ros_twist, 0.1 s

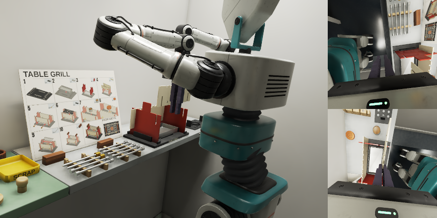R 404 -41 240, 1 -1 -100, -98 -20 -1, 4. L 260 112 183, 0 1 -100, 98 20 0, 13. Base. Camera -397 847 397, 68 -70 -21, -69 -71 12

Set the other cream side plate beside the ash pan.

right_twist: {linear: {x: -0.035, y: 0.071, z: -0.044}, angular: {x: 0.00, y: 0.00, z: 0.00}}
right_gripper: {position: 0.000}
left_twist: {linear: {x: 0.000, y: 0.000, z: 0.000}, angular: {x: 0.00, y: 0.00, z: 0.00}}
left_gripper: {position: 0.013}
cmd_vel: {linear: {x: 0.000, y: 0.000}, angular: {z: 0.00}}
